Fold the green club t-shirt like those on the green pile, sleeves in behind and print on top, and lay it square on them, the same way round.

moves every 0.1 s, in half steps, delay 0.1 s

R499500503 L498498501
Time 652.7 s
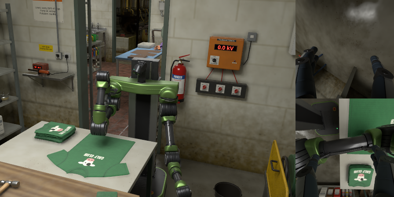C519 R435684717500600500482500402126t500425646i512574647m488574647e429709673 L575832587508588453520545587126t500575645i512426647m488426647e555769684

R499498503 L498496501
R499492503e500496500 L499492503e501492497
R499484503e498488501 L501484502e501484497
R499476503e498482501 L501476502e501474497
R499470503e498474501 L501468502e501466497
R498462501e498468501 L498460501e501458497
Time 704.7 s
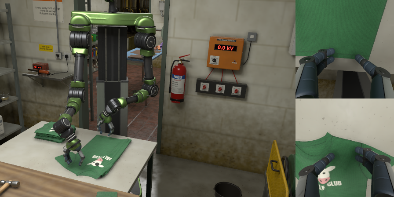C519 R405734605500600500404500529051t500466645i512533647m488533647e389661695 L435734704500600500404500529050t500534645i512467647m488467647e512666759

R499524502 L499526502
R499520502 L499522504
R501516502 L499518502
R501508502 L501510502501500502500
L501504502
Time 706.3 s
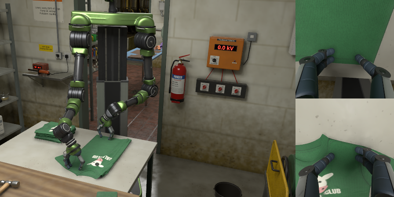C519 R404742604500600500404500529051t500466645i512533647m488533647e389660692 L434742704500600500404500529050t500534645i512467647m488467647e511666758

hold
L501506502
Rm500499500
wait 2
Rt500505500i500495500m500495500 Lt500495500i500505500m500505500
L501504502
R499504504
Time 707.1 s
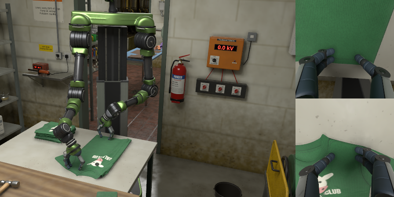C519 R404742604500600500404500529047t500468645i512532646m488532646e389660691 L434742704500600500404500529047t500532645i512468646m488468646e511666758

Rt500505500i500495500m500495500 Lt500495500i500505500m500505500
Ri500495500 Lt500495500i500505500m500505500
R501504504t500504500i500495500m500496500 Lt500495500
Rt500504500i500495500m500496500 Lt500495500i500505500m500505500
Rt500504500i500495500m500496500 L501506502t500495500
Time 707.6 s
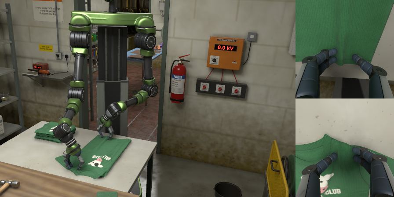C519 R404742604500600500404500529036t500473645i512526646m488527646e389660692 L434742704500600500404500529035t500526645i512474646m488473646e511666758

Rt500504500m500496500 Lt500495500i500504500m500504500
Rt500504500i500495500m500496500 Lt500495500i500504500m500504500
Rt500504500m500496500 Lt500496500i500504500m500504500
Rt500504500i500496500m500496500 Lt500496500i500504500m500504500
Rt500504500i500496500m500496500 Lt500496500i500504500m500504500
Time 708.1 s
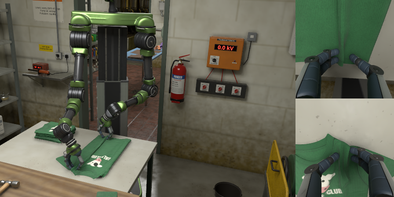C519 R404742604500600500404500529026t500478645i512520646m488522646e389660692 L434742704500600500404500529024t500519645i512479646m488479646e511666758

R499506504t500504500i500496500 L503504503t500496500m500504500
Rt500504500i500496500m500497500 Lt500496501i500504501m500504501
R499504504t500504501i500496501m500497501 Lt500496501m500504501
Rt500504501i500496501m500497501 L501506502t500495500i500504500m500504500
Rt500504500i500495500m500496500 Lt500494500i500505500m500505500
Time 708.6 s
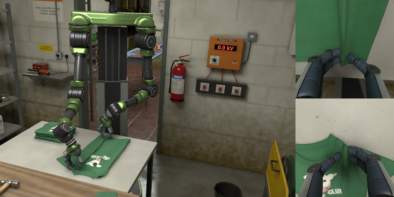C519 R404742604500600500404500529016t500483645i512515647m488517646e389660692 L434742704499600500404499529014t500514646i512483647m488483647e511666758

Rt500505500i500494500m500495500 Lt500494500i500505500m500505500
Rt500505500i500494500m500495500 Lt500495500i500505500m500505500
Rt500505500i500495500m500496500 L503506503t500495500i500505500m500505500
Rt500505500i500494500m500495500 Lt500494500i500505500m500506500
Rt500506499i500494499m500495500 Lt500499500i500505500
